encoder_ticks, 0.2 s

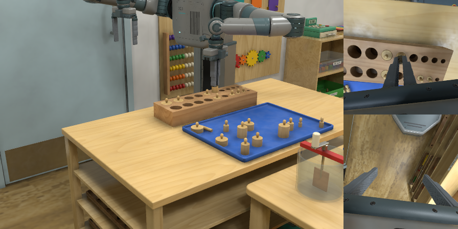R joints 104 32 -85 114 -74 96 -96, 511 -109 1017, 0 0 -100, 0 100 0, 128. L joints 84 76 -84 127 -91 91 -40, 445 406 871, 0 0 -100, -100 2 0, 11. Torso joints 623. Base. Camera 1993 1497 1432, -70 -62 -35, -66 76 -1
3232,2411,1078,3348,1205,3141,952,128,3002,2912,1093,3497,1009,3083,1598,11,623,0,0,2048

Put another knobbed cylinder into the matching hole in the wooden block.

3233,2411,1078,3347,1206,3141,952,128,3008,2913,1051,3496,989,3052,1597,0,622,0,0,2048
